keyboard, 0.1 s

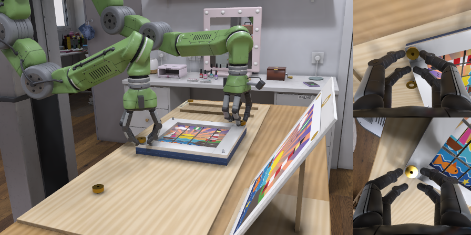R -107 340 928, 0 100 0, 98 0 18, 34, tips 18 -26 147, 18 24 147, -18 18 145, -18 -17 145. L 189 340 1093, 0 100 0, -62 0 -79, 27, tips 19 21 147, 18 -21 147, -18 -9 143, -18 9 143. Base. Camera 400, -1 29 96, 100 3 0

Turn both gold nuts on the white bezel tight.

R> d3 w2 q12 x1 middle 0 1 0 L> a1 s4 q12 z6 thumb 0 -1 0 middle 0 -2 1 ring 0 2 1
